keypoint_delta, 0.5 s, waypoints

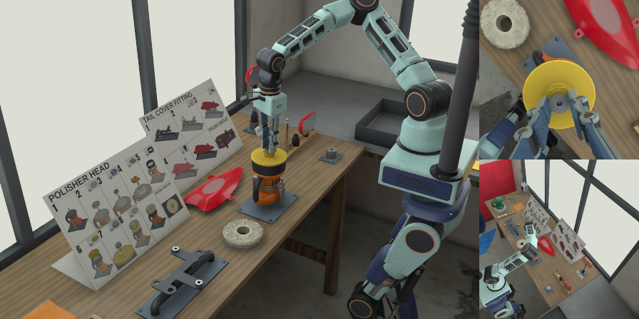R 82 858 1548, -1 100 0, -56 -1 83, 27. Base. Camera 1093, -1 51 86, 100 1 0

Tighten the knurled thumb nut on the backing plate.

R502500500453500503547500499 B500500500
